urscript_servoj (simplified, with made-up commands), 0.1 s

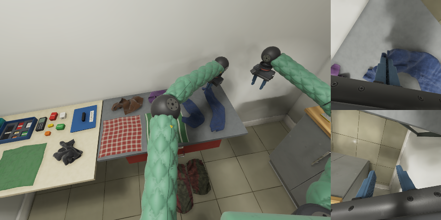R joints 83 68 -66 92 87 -107 93, 771 -577 911, 0 0 -100, 94 35 0, 47. L joints 110 -15 -117 51 -71 77 -3, 906 -320 868, 24 11 -96, -88 -40 -27, 3. Torso joints 449. Base. Camera 145 148 1645, 64 -13 -75, -28 -96 -7
right: servoj([1.4428, 1.1799, -1.1512, 1.6122, 1.5244, -1.8619, 1.6310])
right: rq_move(147)
left: servoj([1.9114, -0.2665, -2.0403, 0.8931, -1.2354, 1.3434, -0.0605])
left: rq_move(248)
set_torso([0.449])
set_base([0.000, 0.000, 0.0000])

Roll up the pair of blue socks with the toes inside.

left: servoj([1.8977, -0.2714, -2.0563, 0.8784, -1.2598, 1.3230, -0.0803])
left: rq_move(252)
set_base([0.000, 0.000, 0.0001])
